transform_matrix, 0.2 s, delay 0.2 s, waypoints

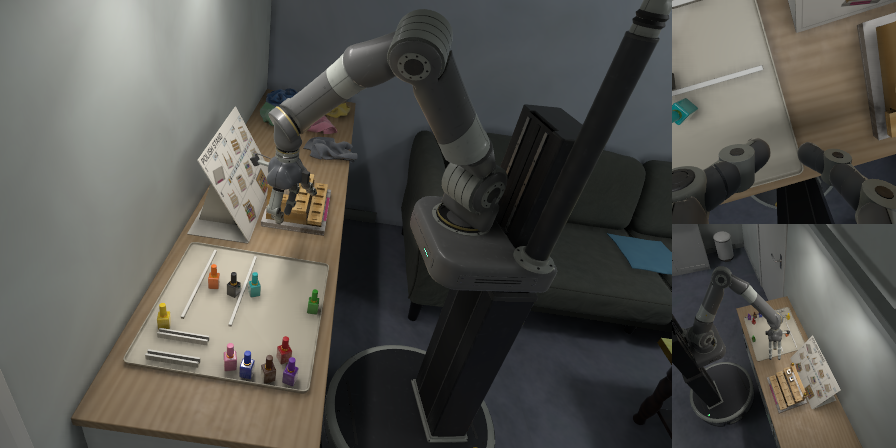R 492 -160 960, -2 -6 -100, -49 -87 6, 24, tips 0 -24 176, 30 125 157, 0 22 178, -30 122 160. Base. Camera 558 920 1687, -16 -81 -57, -99 10 13
matrix: 0.869 -0.494 -0.022 0.492 -0.494 -0.867 -0.056 -0.160 0.009 0.059 -0.998 0.960; gripper: 0.024; thumb: 0.000 -0.024 0.176; index: 0.030 0.125 0.157; middle: 0.000 0.022 0.178; ring: -0.030 0.122 0.160
base: 0.000 0.000 0.000

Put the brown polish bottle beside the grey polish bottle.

matrix: 0.913 -0.407 -0.016 0.499 -0.407 -0.912 -0.048 -0.047 0.005 0.050 -0.999 0.943; gripper: 0.022; index: 0.030 0.124 0.158; ring: -0.030 0.126 0.156
